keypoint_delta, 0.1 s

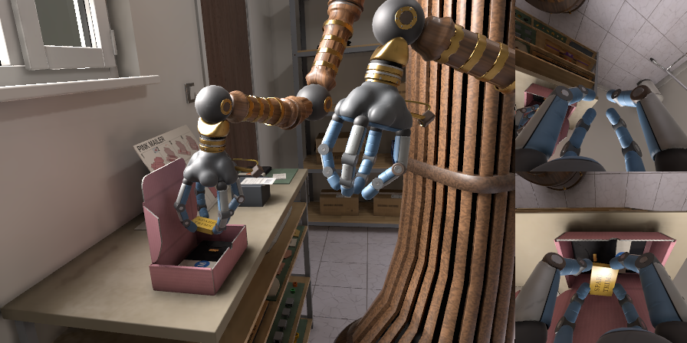R -143 346 889, -15 99 6, -86 -10 -49, 60, tips 0 -35 177, 37 -2 177, 3 44 179, -41 -3 178. L 153 213 671, -30 95 -9, 83 22 -51, 36, tips 0 28 179, 28 0 179, 0 -28 178, -28 0 179. Base. Camera 454, -2 25 97, 100 8 0

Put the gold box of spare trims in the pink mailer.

R481512465492498486518502501t500501499i493503497m497487496r509508496 L500500500504501498496499503t500500500i500500499m500500500r500500500 B500500500
